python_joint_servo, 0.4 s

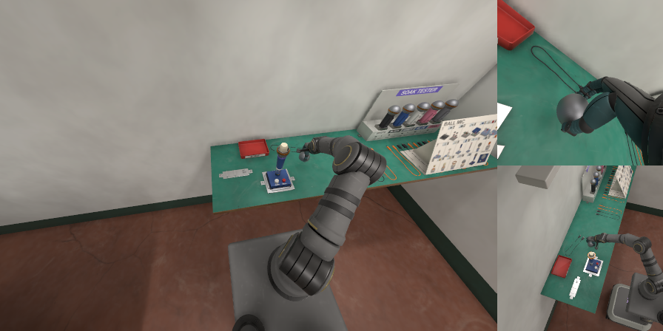R joints 50 52 25 84 -39 13 16, 564 -273 883, 0 0 -100, 93 -36 0, 53, tips 13 6 105, 20 72 105, 5 71 105. Torso joints 591. Base. Camera 15 144 1558, 62 -12 -78, -18 -98 0
arm.servo_j([0.866, 0.916, 0.440, 1.458, -0.673, 0.230, 0.280])
arm.gripper.move(0.053)
arm.move_thumb(0.013, 0.006, 0.105)
arm.move_index(0.020, 0.072, 0.105)
arm.move_middle(0.005, 0.071, 0.105)
torso.move(0.591)
base.move(0.000, 0.000, 0.000)

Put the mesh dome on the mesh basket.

arm.servo_j([0.999, 0.620, 0.663, 1.611, -0.581, 0.430, 0.234])
arm.gripper.move(0.038)
arm.move_thumb(0.013, 0.013, 0.105)
arm.move_index(0.019, 0.069, 0.105)
arm.move_middle(0.005, 0.068, 0.104)
